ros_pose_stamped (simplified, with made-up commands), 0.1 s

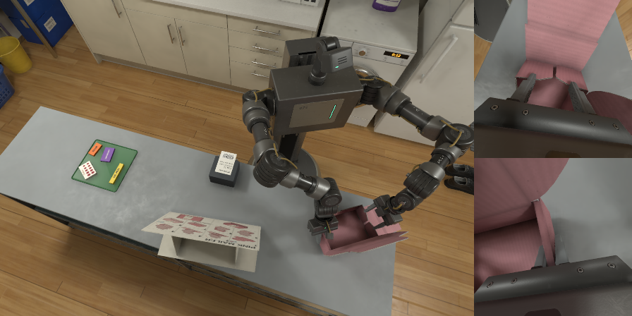R 624 -62 39, 43 1 -90, 13 -99 5, 9. L 577 161 78, 5 -30 -95, 99 14 0, 65. Base. Camera 839 -420 1261, -47 4 -88, 14 99 -2
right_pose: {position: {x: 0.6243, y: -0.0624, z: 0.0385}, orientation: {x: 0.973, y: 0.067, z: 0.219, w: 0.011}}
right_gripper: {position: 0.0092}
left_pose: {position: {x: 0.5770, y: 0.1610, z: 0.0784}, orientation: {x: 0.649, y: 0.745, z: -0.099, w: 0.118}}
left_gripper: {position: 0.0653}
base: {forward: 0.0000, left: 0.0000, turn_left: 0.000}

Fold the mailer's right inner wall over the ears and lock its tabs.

right_pose: {position: {x: 0.6265, y: -0.0614, z: 0.0402}, orientation: {x: 0.970, y: 0.066, z: 0.232, w: -0.015}}
right_gripper: {position: 0.0000}
left_pose: {position: {x: 0.5770, y: 0.1594, z: 0.0652}, orientation: {x: 0.650, y: 0.746, z: -0.097, w: 0.112}}
left_gripper: {position: 0.0657}
base: {forward: -0.0001, left: 0.0000, turn_left: 0.000}
